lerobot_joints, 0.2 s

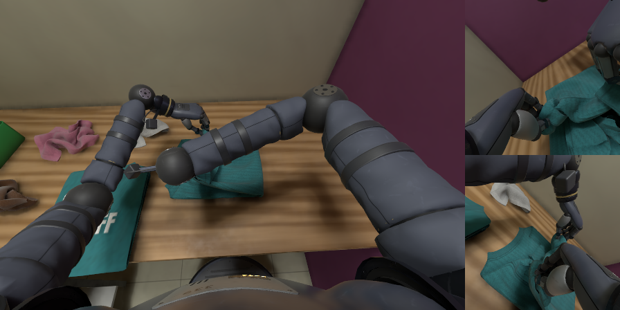R joints 83 1 -101 108 45 -96 107, 421 92 116, 0 -7 -100, 100 3 0, 0, tips 16 39 124, 22 51 126, 3 46 124, -13 47 121, -28 49 109. L joints 45 18 -28 72 80 -82 -58, 589 67 111, -1 -27 -96, -12 96 -27, 0, tips 18 -42 123, 19 -59 125, 3 -51 127, -13 -48 122, -28 -49 110. Torso joints 707. Base. Head -5 54. Camera 123 -6 609, 58 -5 -81, -8 -100 0
{"right_j1.pos": 82.7, "right_j2.pos": 0.7, "right_j3.pos": -101.4, "right_j4.pos": 108.1, "right_j5.pos": 45.1, "right_j6.pos": -96.1, "right_j7.pos": 106.7, "right_grip.pos": 0, "right_thumb_x.pos": 15.7, "right_thumb_y.pos": 38.7, "right_thumb_z.pos": 124.0, "right_index_x.pos": 21.8, "right_index_y.pos": 50.9, "right_index_z.pos": 125.9, "right_middle_x.pos": 2.7, "right_middle_y.pos": 46.1, "right_middle_z.pos": 124.3, "right_ring_x.pos": -12.5, "right_ring_y.pos": 46.9, "right_ring_z.pos": 121.3, "right_little_x.pos": -27.7, "right_little_y.pos": 48.8, "right_little_z.pos": 109.2, "left_j1.pos": 44.9, "left_j2.pos": 17.7, "left_j3.pos": -27.9, "left_j4.pos": 72.2, "left_j5.pos": 79.6, "left_j6.pos": -81.6, "left_j7.pos": -58.1, "left_grip.pos": 0, "left_thumb_x.pos": 18.0, "left_thumb_y.pos": -42.1, "left_thumb_z.pos": 122.7, "left_index_x.pos": 19.1, "left_index_y.pos": -59.3, "left_index_z.pos": 125.1, "left_middle_x.pos": 2.9, "left_middle_y.pos": -51.2, "left_middle_z.pos": 127.2, "left_ring_x.pos": -12.9, "left_ring_y.pos": -47.5, "left_ring_z.pos": 121.9, "left_little_x.pos": -27.9, "left_little_y.pos": -49.4, "left_little_z.pos": 109.6, "t1.pos": 706.9, "forward.pos": 0.0, "left.pos": 0.0, "turn_left.pos": 0.0, "pan.pos": -4.5, "tilt.pos": 54.5}

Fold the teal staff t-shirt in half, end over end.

{"right_j1.pos": 82.0, "right_j2.pos": -0.1, "right_j3.pos": -102.1, "right_j4.pos": 107.0, "right_j5.pos": 44.6, "right_j6.pos": -96.1, "right_j7.pos": 106.6, "right_grip.pos": 0, "right_thumb_x.pos": 20.3, "right_thumb_y.pos": 77.5, "right_thumb_z.pos": 102.2, "right_index_x.pos": 17.9, "right_index_y.pos": 26.2, "right_index_z.pos": 112.7, "right_middle_x.pos": 5.3, "right_middle_y.pos": 37.1, "right_middle_z.pos": 119.2, "right_ring_x.pos": -12.5, "right_ring_y.pos": 46.9, "right_ring_z.pos": 121.3, "right_little_x.pos": -28.0, "right_little_y.pos": 48.8, "right_little_z.pos": 109.1, "left_j1.pos": 43.9, "left_j2.pos": 17.8, "left_j3.pos": -27.1, "left_j4.pos": 71.6, "left_j5.pos": 80.5, "left_j6.pos": -80.9, "left_j7.pos": -60.1, "left_grip.pos": 0, "left_thumb_x.pos": 20.5, "left_thumb_y.pos": -74.7, "left_thumb_z.pos": 103.3, "left_index_x.pos": 19.8, "left_index_y.pos": -38.0, "left_index_z.pos": 115.8, "left_middle_x.pos": 5.4, "left_middle_y.pos": -35.5, "left_middle_z.pos": 118.5, "left_ring_x.pos": -12.9, "left_ring_y.pos": -47.9, "left_ring_z.pos": 121.9, "left_little_x.pos": -27.8, "left_little_y.pos": -49.4, "left_little_z.pos": 109.6, "t1.pos": 706.9, "forward.pos": 0.0, "left.pos": 0.0, "turn_left.pos": 0.0, "pan.pos": -4.6, "tilt.pos": 54.5}
